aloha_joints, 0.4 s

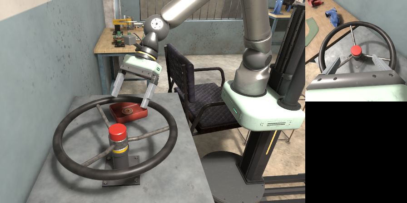R joints -31 23 -9 99 45 30 118, 594 319 262, 40 50 -77, 79 -62 1, 100. Torso joints 486. Base. Camera 566 852 589, -6 -84 -54, -100 8 0
[-0.538, 0.406, -0.150, 1.720, 0.787, 0.516, 2.054, 0.91, 0.486, 0.000, 0.000, 0.000]

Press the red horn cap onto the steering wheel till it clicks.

[-0.530, 0.342, -0.164, 1.767, 0.771, 0.548, 2.058, 0.91, 0.486, 0.000, 0.000, 0.000]
